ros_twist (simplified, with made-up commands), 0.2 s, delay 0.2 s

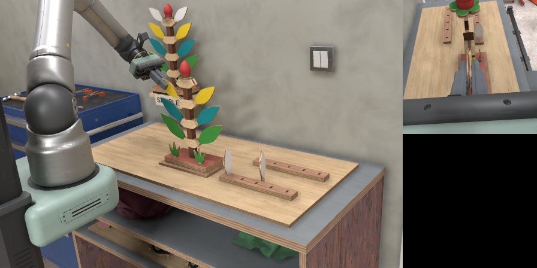R 517 118 270, 0 -82 -57, -100 0 0, 4. Base. Camera -467 -902 593, 70 63 -33, 65 -76 -8

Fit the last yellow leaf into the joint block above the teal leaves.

twist: {linear: {x: -0.001, y: -0.027, z: -0.022}, angular: {x: 0.00, y: 0.00, z: 0.00}}
gripper: {position: 0.000}
cmd_vel: {linear: {x: 0.000, y: 0.000}, angular: {z: 0.00}}
